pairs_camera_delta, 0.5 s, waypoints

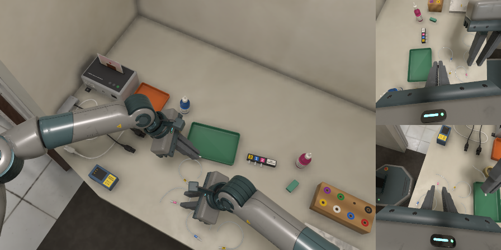R -2 224 954, -45 25 86, 33 -85 42, 24. L 20 89 976, 55 48 69, -20 87 -45, 5. Camera 1053, 1 -44 -90

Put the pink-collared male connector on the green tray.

R: position x=+0 y=+0 z=+0 | L: position x=+82 y=-45 z=+70 rotation rx=+0.5 ry=-2.4 rz=-5.7 grip=-5
